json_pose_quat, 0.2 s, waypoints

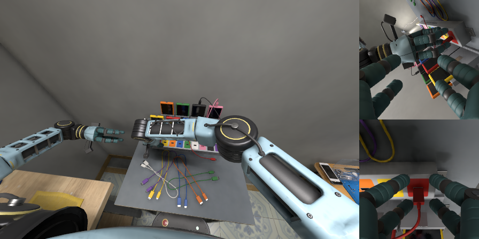R 449 181 62, 35 1 -94, -1 100 0, 22, tips 19 -18 131, 19 20 132, -19 21 132, -19 -16 131. L 406 333 150, 11 -97 -21, 58 23 -78, 43, tips 19 30 131, 19 -29 131, -19 -30 131, -19 30 131. Base. Camera 131 14 620, 66 8 -75, 13 -99 0
{"right": {"position": [0.449, 0.181, 0.062], "rotation": [0.176, -0.006, 0.984, 0.002], "gripper": 0.022, "thumb": [0.019, -0.018, 0.131], "index": [0.019, 0.020, 0.132], "middle": [-0.019, 0.021, 0.132], "ring": [-0.019, -0.016, 0.131]}, "left": {"position": [0.406, 0.333, 0.150], "rotation": [0.232, 0.203, 0.751, -0.585], "gripper": 0.043, "thumb": [0.019, 0.030, 0.131], "index": [0.019, -0.029, 0.131], "middle": [-0.019, -0.030, 0.131], "ring": [-0.019, 0.030, 0.131]}, "base": [0.000, 0.000, 0.000]}

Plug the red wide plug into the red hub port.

{"right": {"position": [0.449, 0.179, 0.063], "thumb": [0.019, -0.019, 0.131], "middle": [-0.019, 0.022, 0.132], "ring": [-0.019, -0.015, 0.131]}, "left": {"index": [0.019, -0.030, 0.131], "ring": [-0.019, 0.030, 0.132]}}
